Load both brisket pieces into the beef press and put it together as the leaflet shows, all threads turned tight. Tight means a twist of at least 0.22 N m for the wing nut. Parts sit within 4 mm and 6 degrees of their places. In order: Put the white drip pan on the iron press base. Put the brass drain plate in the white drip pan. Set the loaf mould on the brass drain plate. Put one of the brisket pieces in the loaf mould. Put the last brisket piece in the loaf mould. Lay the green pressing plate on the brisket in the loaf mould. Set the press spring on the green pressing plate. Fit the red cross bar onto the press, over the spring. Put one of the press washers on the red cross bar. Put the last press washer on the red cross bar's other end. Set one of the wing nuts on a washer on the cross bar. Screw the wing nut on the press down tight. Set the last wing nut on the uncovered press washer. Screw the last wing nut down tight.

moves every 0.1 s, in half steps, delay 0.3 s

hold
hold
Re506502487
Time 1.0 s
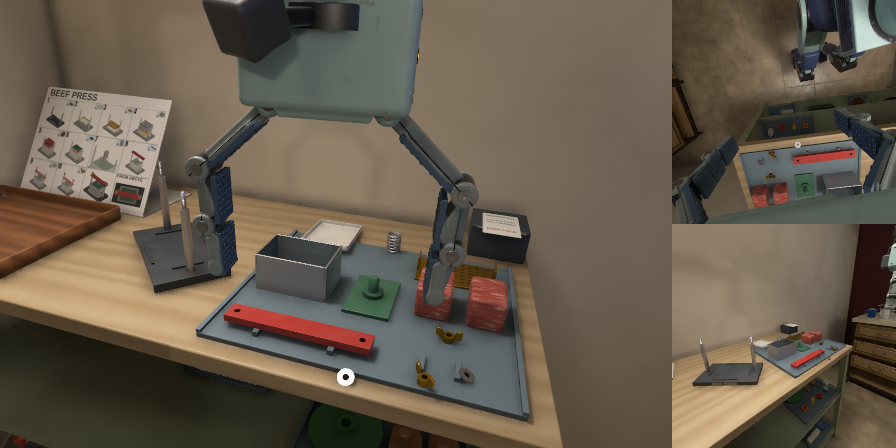C523 R499541317500600500402500517138e422452278

Re512506475
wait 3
B503501500
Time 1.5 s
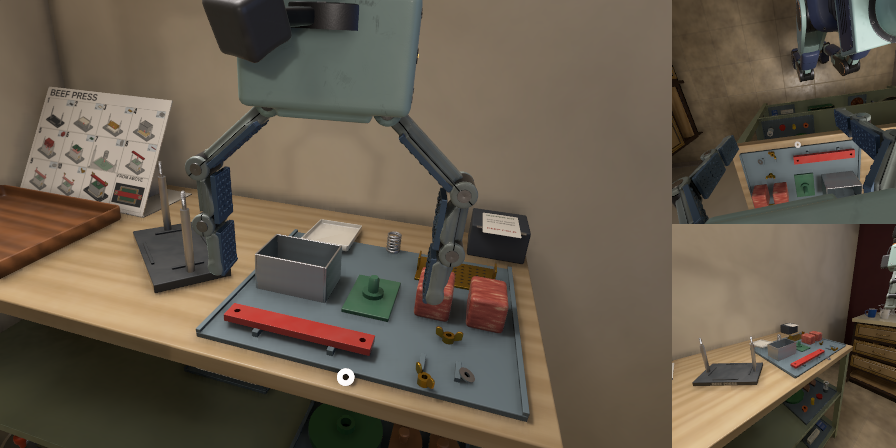C523 R499541317500600500401500517138e424453275

B513505500
B527510500
B539514500
B542515500
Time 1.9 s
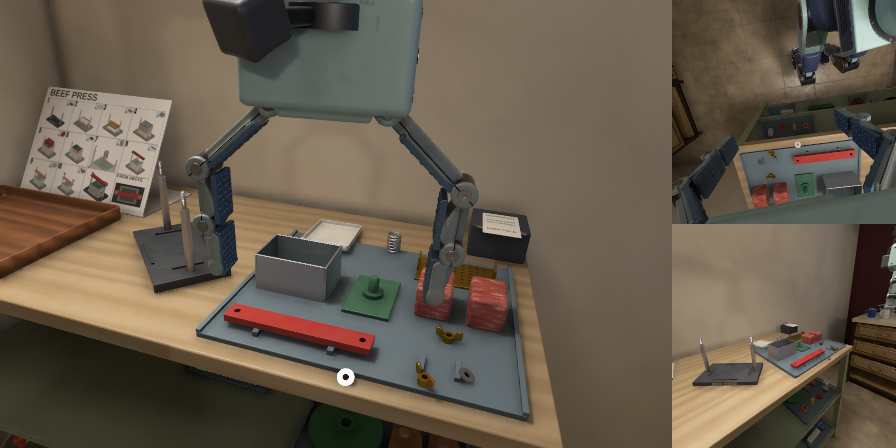C523 R499541318500600501402500517138e423453277

B536513500
B522508500
hold
hold
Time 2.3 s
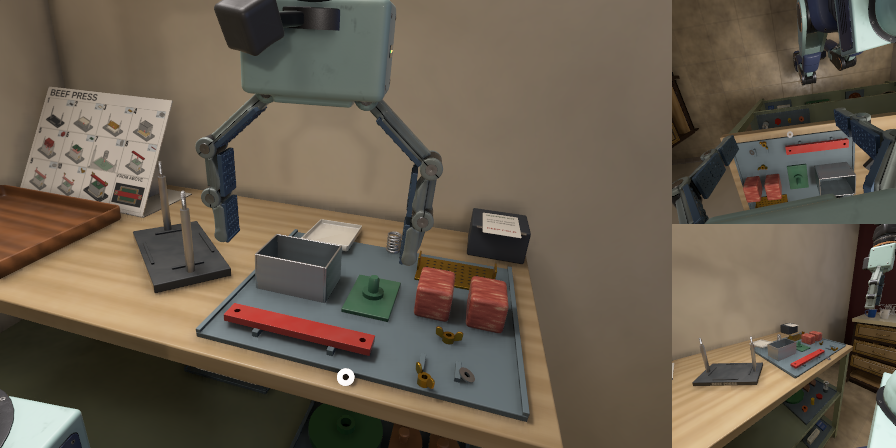C523 R496541335500600500402500517138e420453295

hold
hold
hold
hold
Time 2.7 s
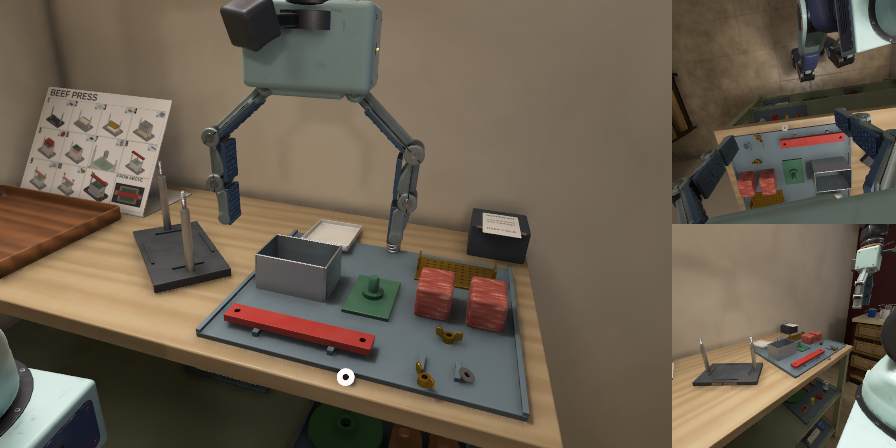C523 R495541338500600500402500517138e420453297

R500508520
R500518547
R498524580
R496526602502502500500
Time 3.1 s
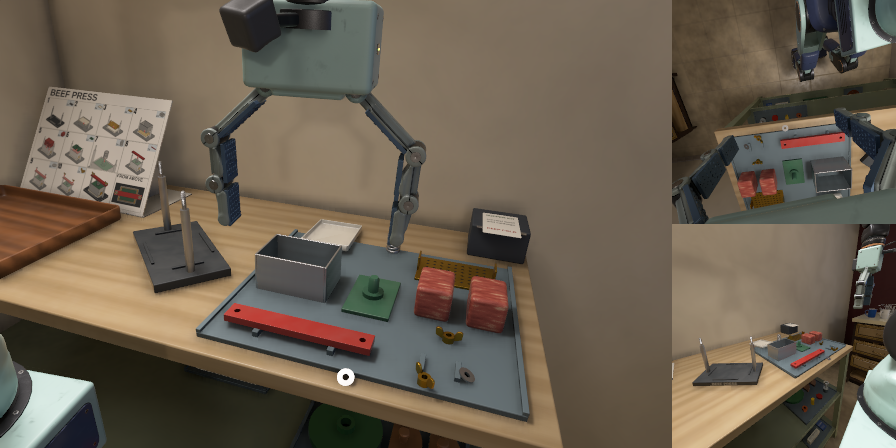C523 R495541340500600501402500517138e420453298

R495526619506502499500
R495528627508502499460
R494530633508502499460
R496530633508504499460
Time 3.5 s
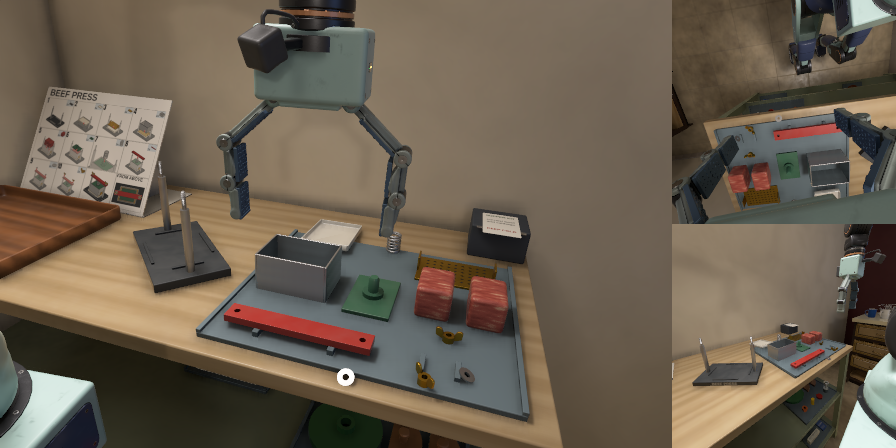C523 R495546357500600501402500518138e424451314

R495532629510504498460
R497534629511504496460
R498536631511504496460
R497538629510504498460
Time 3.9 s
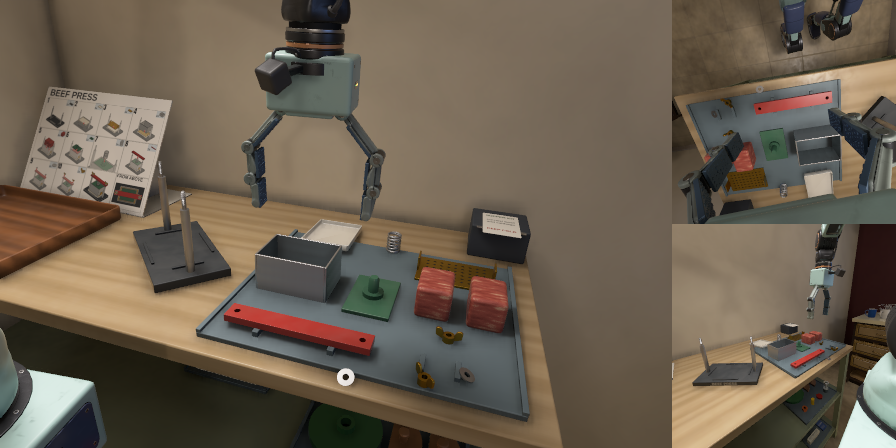C523 R493554389500600506402499521107e426454337

R497540627508504499460e506540590
R497542629508502499460e506548590
R497544627508502499472e510554586
R498546624
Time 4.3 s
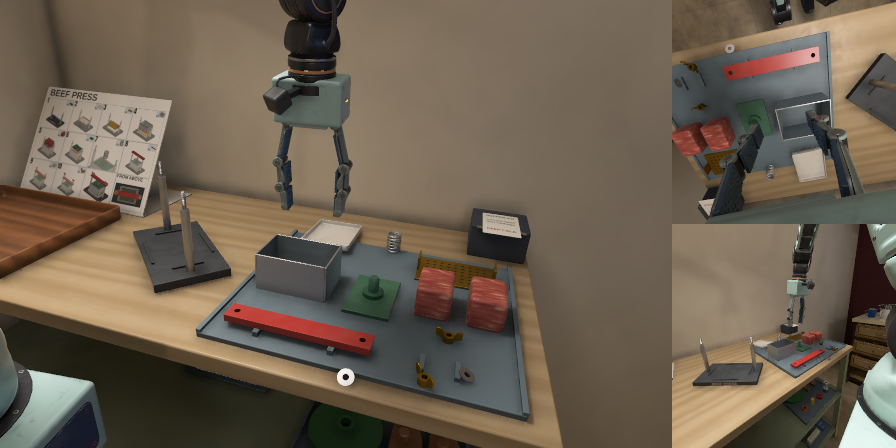C523 R493561414502599511403499524056e427461358

R498548624
R497550625
R494552623
R496556621
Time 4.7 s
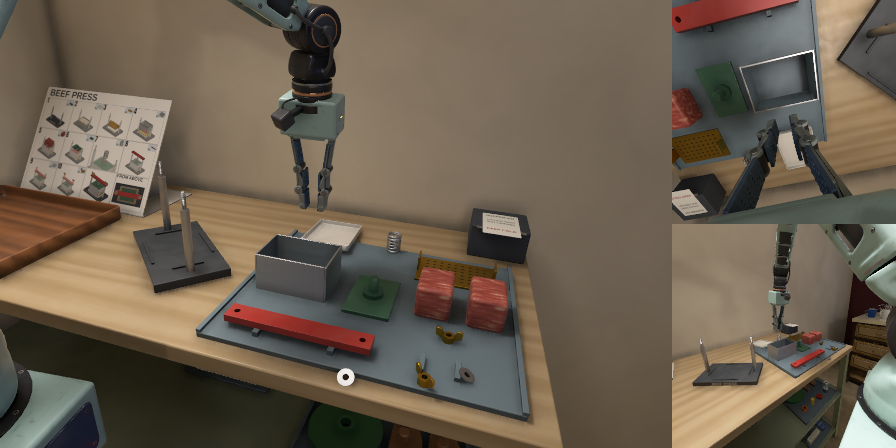C523 R492573445502599513403499525020e431475377

R494560609
R493562597
R494552568
R495538540
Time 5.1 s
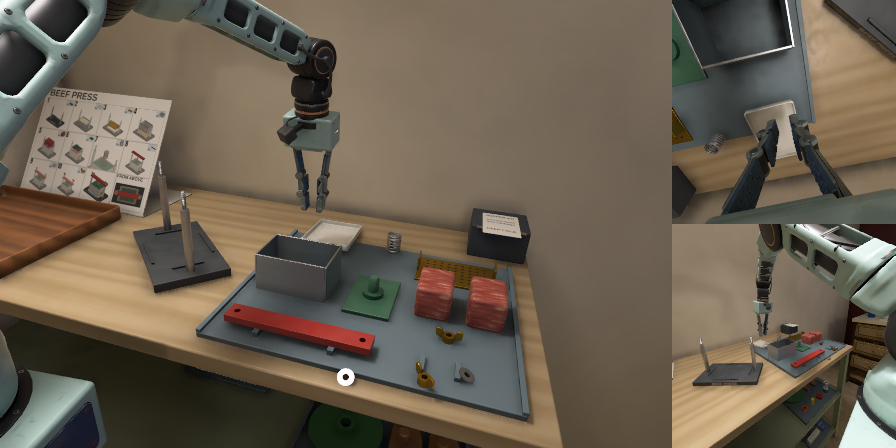C523 R490583467502599513403499525020e437496392

R497518519
hold
hold
hold
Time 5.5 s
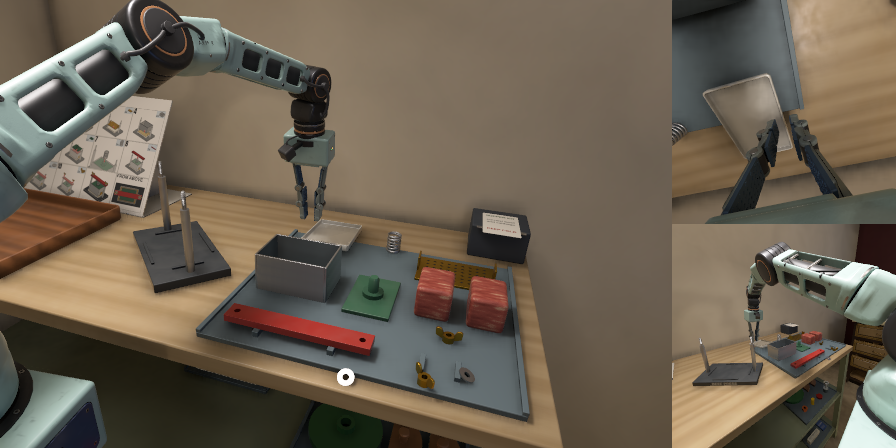C523 R488594480502599514403499525020e440509398

hold
hold
R506516497
R507530495
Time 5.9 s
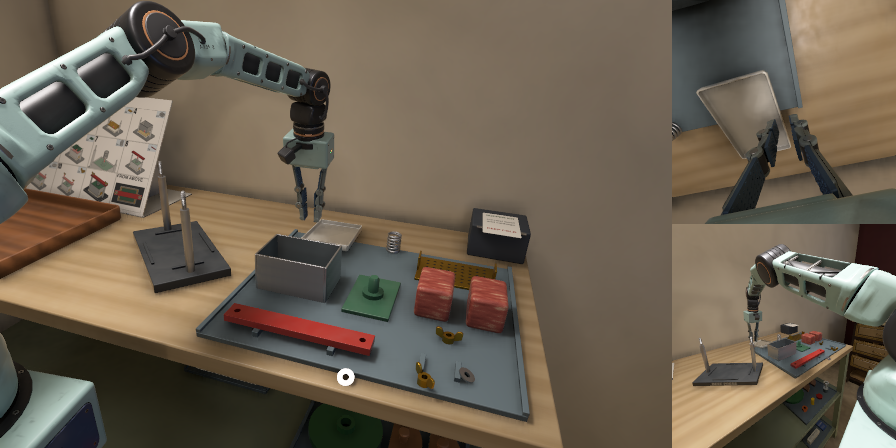C523 R489594480503599515403499525020e440508397

R505534495
R502524500
R500514500
hold
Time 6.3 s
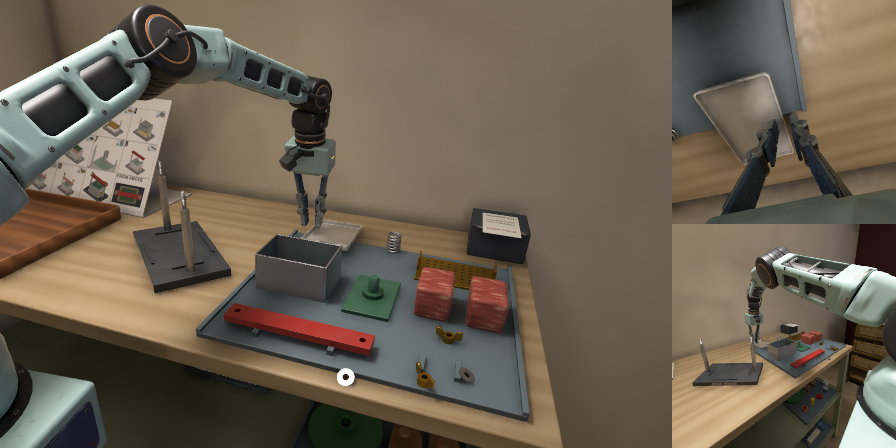C523 R490599479503599515403499525020e440510398

hold
R500500498500500500480
hold
R500500500
hold
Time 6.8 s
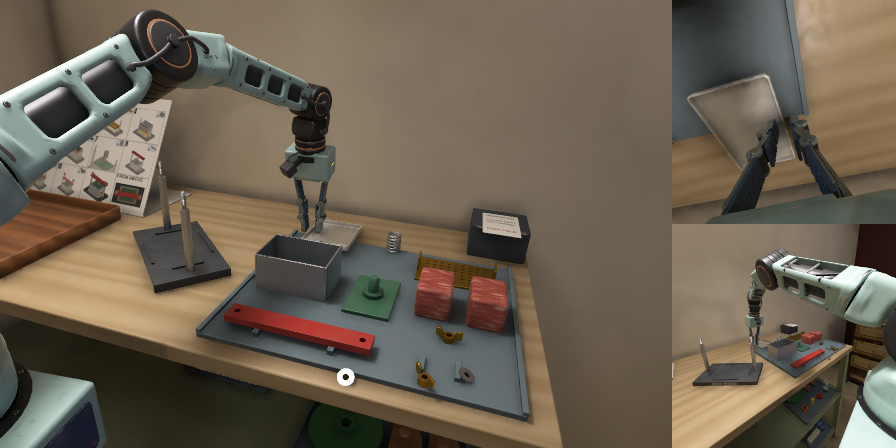C523 R490601479503599515403499525020e440510398

hold
hold
hold
hold
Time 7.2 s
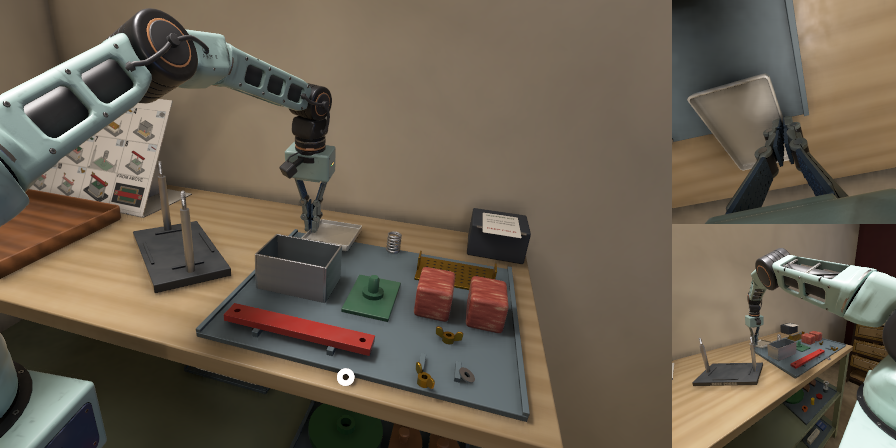C523 R489601479503599515403499525002e440510398

R500480500
R493460497500498500500e489480496
R472438489502490498500e467448486
R447428479504478497500e451420475
R421430468503464495500
R404446463505452495500
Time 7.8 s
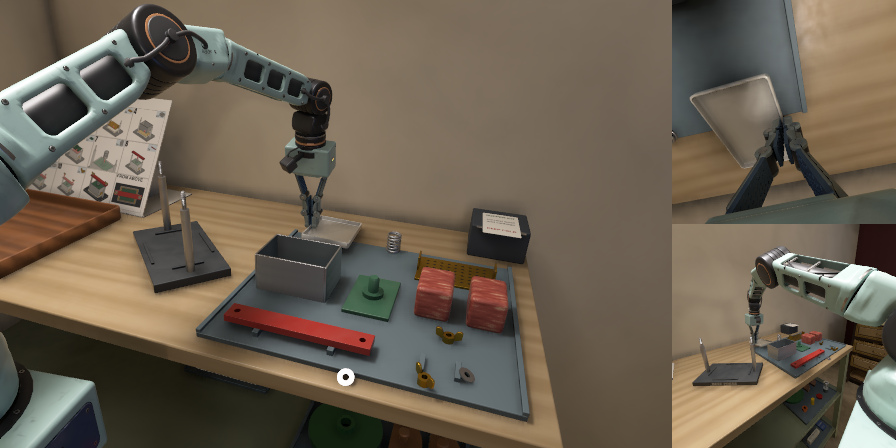C523 R488595479502599515403499524002e437505396

R391466459506444497500
R388482457506440499500
R386498456506442499500
R385508452506450499500
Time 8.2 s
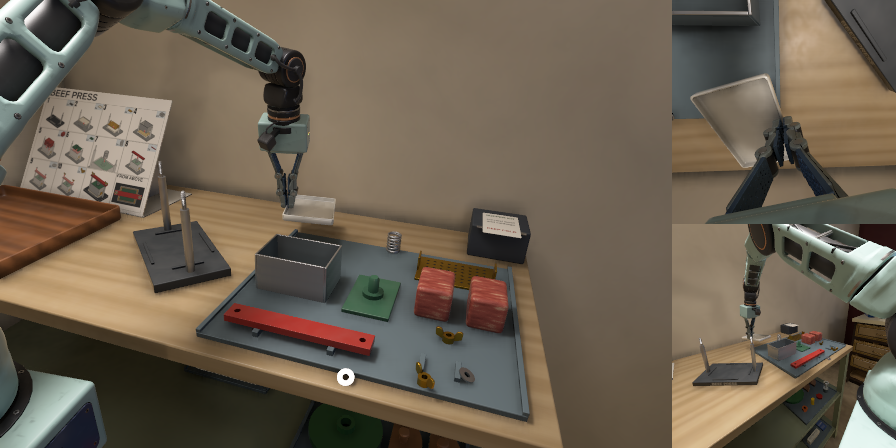C523 R470582472500598521400502494002e425483385

R389518449504462499500
R393524447502476502500
R395530446500488502500
R398532445e458478469
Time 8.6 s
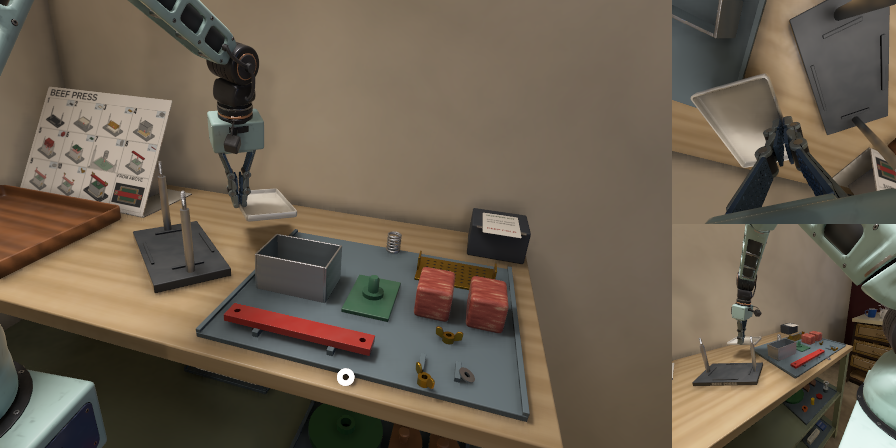C523 R445582462493597525411505455002e419471373

R407534446e458484473
R420532452
R443524464
R461518475
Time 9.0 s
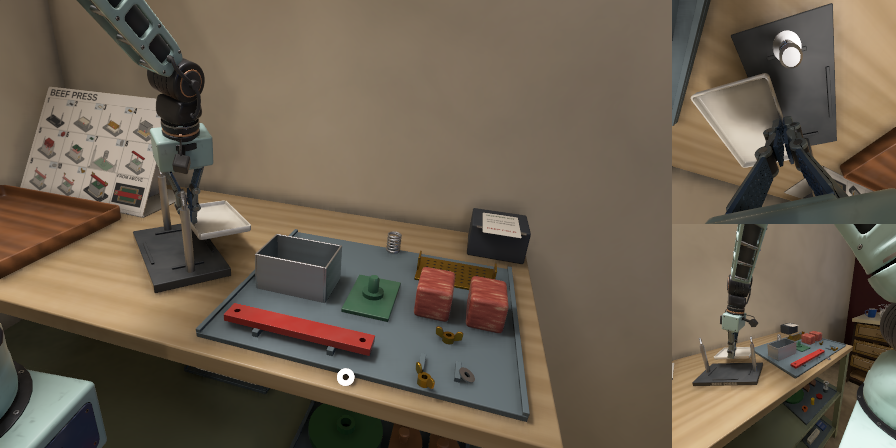C523 R420590448490596525415505448002e411466366

R479510488
hold
hold
hold
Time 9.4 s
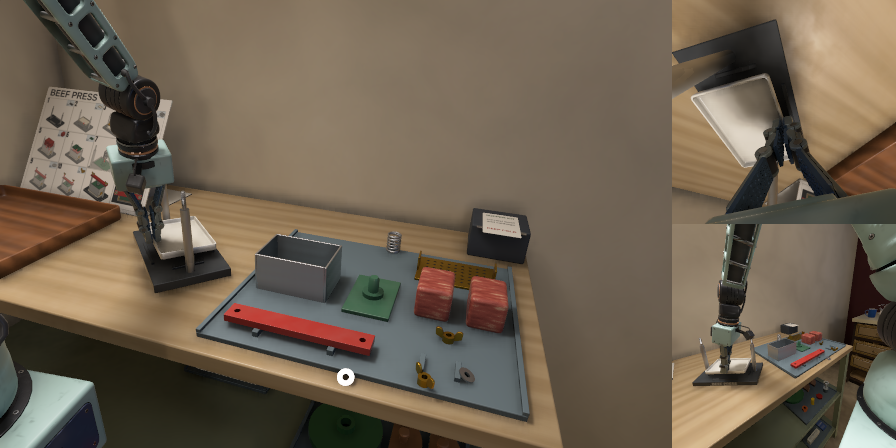C523 R411594442490597524415504448002e407465364

R502508498503502495500
R503516495505504493500
R503520495
R504516499502500498500
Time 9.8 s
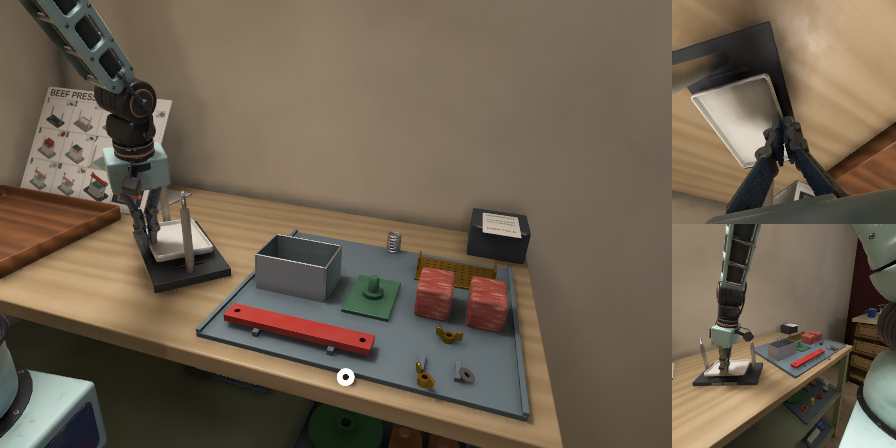C523 R411595442490596524415504448002e407465364

R502510500
hold
hold
R500500500
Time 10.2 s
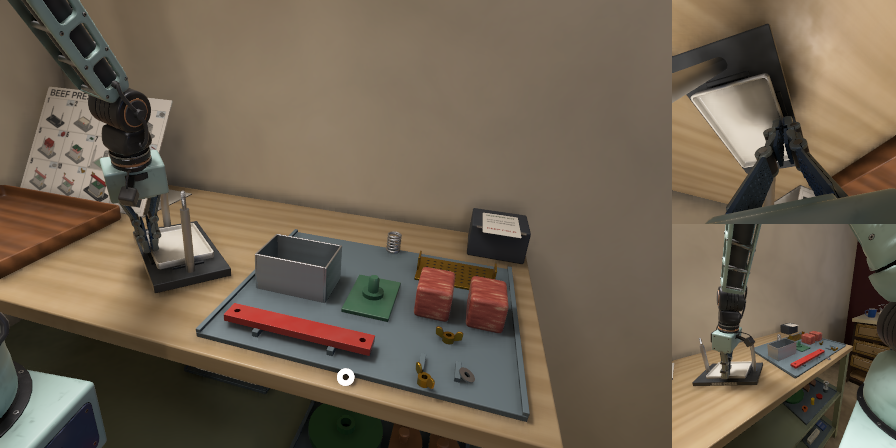C523 R412598442493596527414508450002e406466365

hold
hold
hold
R500500500500500500510
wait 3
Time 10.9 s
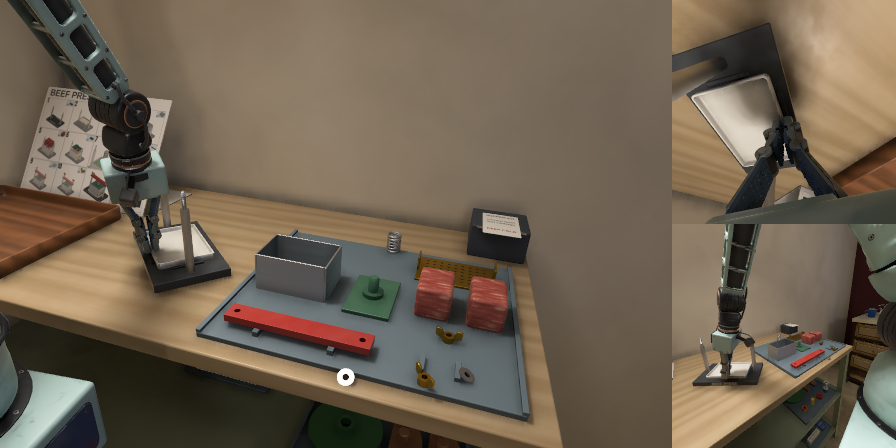C523 R412598442493596527414508450002e407466365

hold
hold
R504484499
R513464502
R541448511
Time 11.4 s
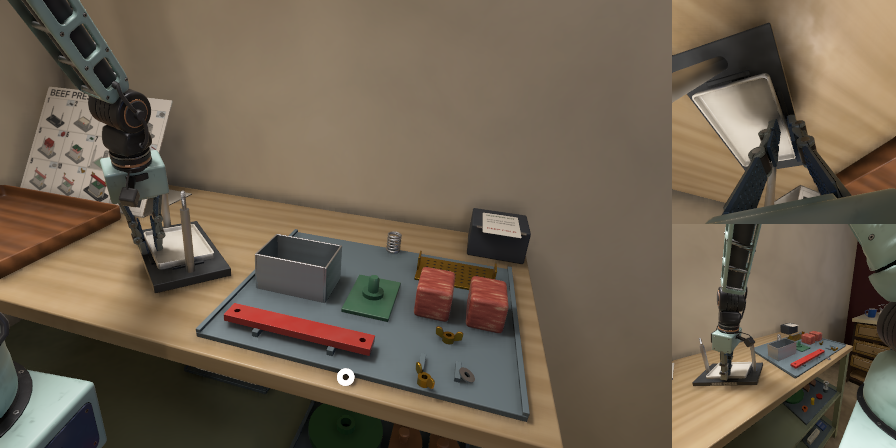C523 R412598442493596527414508450016e406466365

R570444518500504500500
R599450518503514504500
R615458517507526505500
R625470514510538508500
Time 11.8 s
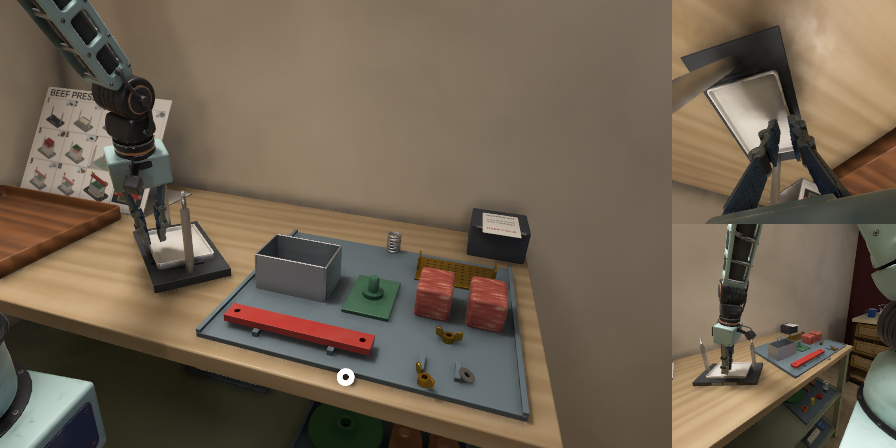C523 R418590443494596527414508450016e410463361

R624478512512546510504
R623484508514550508500e529500501
R623486506515552505500e525502504
R627490503517552503500e529504505
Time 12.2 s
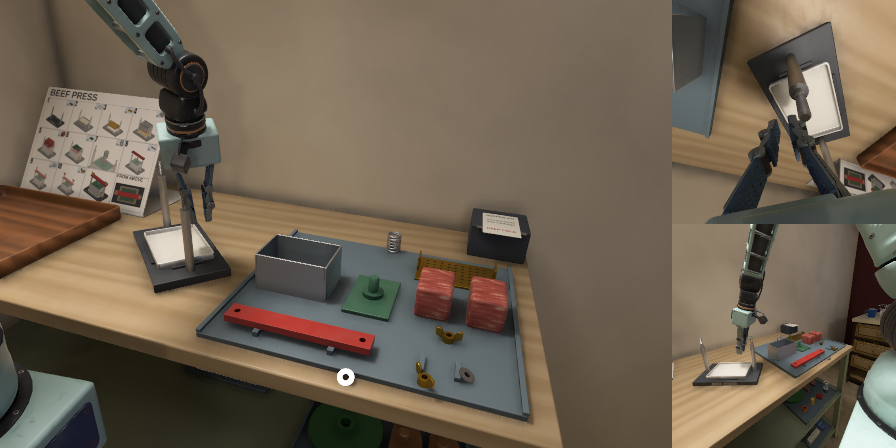C523 R443582447495594533404505471016e419462360

R628494499517548503500e532508508
R628496497514542501500
R626498497510532500500
R627502495506518499500
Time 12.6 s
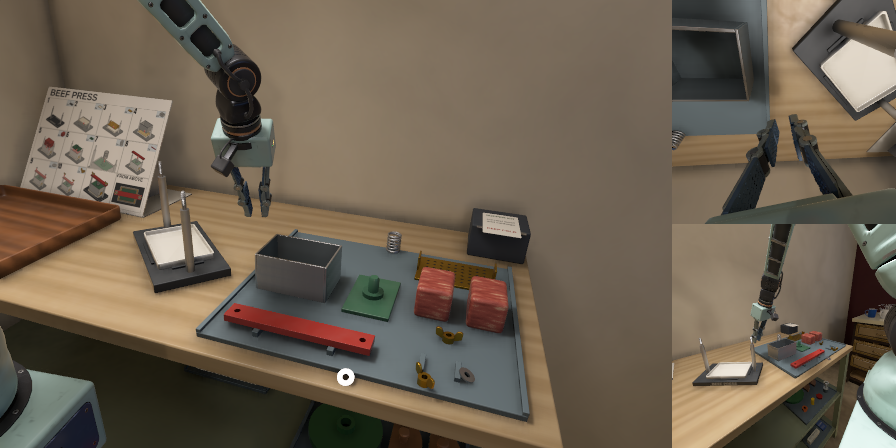C523 R471579448506590544401502510020e426463362

R624506491504506499500
R622508490502502500500
R624510487
R623514483e569544522
